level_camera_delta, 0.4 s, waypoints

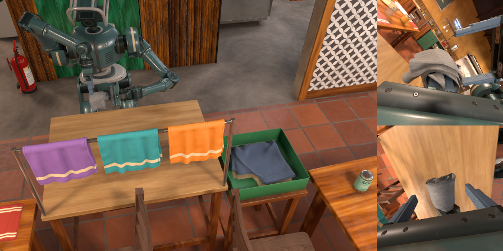R -487 1139 1455, 8 94 -34, -20 35 91, 107. L -465 1191 1440, -98 -1 -22, -16 -67 72, 4. Base. Camera 2242, 1 69 72, 100 -1 0

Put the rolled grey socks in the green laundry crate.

R504549485500500500500 L500500500500500500499 B500500500
